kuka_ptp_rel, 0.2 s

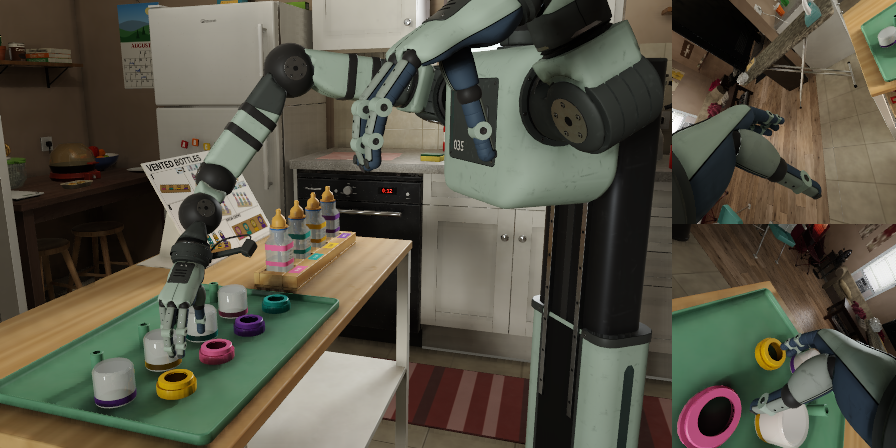R joints 105 0 4 75 -28 -10 -52, 567 -66 65, 0 -1 -100, 46 89 -1, 73, tips 13 -3 105, 20 83 106, 6 82 105, -8 34 55. L joints 153 -8 -77 119 -69 -18 -22, 387 409 394, 0 0 -100, -100 0 0, 81, tips 13 10 103, 18 -89 104, 3 -90 105, -11 -90 102. Torso joints 791. Base. Camera 571 820 442, -26 -94 -23, -96 27 -1

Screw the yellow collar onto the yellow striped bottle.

R: PTP_REL {A1 -6.08, A2 -2.26, A3 1.54, A4 -12.44, A5 -0.97, A6 -7.96, A7 0.16}
R: GRIP(72.8)
